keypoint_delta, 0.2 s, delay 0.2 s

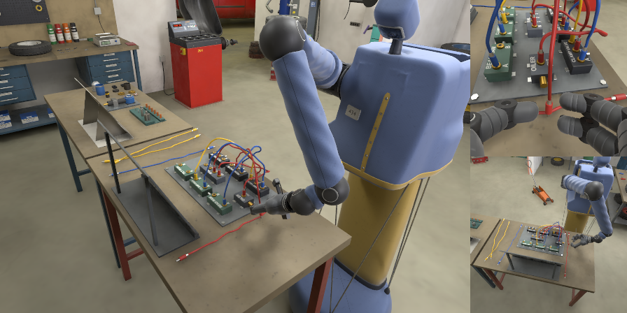R 116 753 919, -34 63 70, 91 1 42, 23, tips 0 -24 159, 15 22 160, -15 22 160. Base. Camera 830, 1 51 86, 100 -1 0

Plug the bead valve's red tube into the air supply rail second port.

R491522524505500501497500497t500501500i500499500m500499500 B500500500
